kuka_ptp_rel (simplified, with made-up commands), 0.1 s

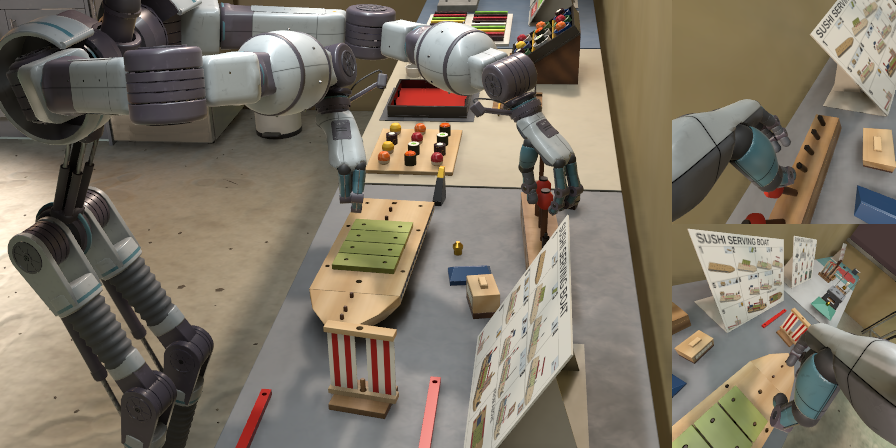R joints 129 34 -108 119 -99 101 -30, 618 -98 235, -2 14 -99, 39 -91 -13, 34, tips 23 21 138, 23 95 140, 8 54 93. L joints 105 30 -84 68 75 -54 14, 947 100 178, -2 0 -100, -89 45 2, 37, tips 21 -29 153, 34 -87 154, 9 -87 154. Torso joints 482. Base. Camera 1179 -1624 1000, -33 83 -45, 94 34 -6

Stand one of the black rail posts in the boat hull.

R: PTP_REL {A1 -0.09, A2 -0.03, A3 -0.07, A4 -0.05, A5 -0.05, A6 -0.06, A7 -0.01}
R: GRIP(34.5)
L: PTP_REL {A1 -0.50, A2 -0.15, A3 -0.32, A4 -0.18, A5 -0.87, A6 0.64, A7 0.97}
L: GRIP(36.6)
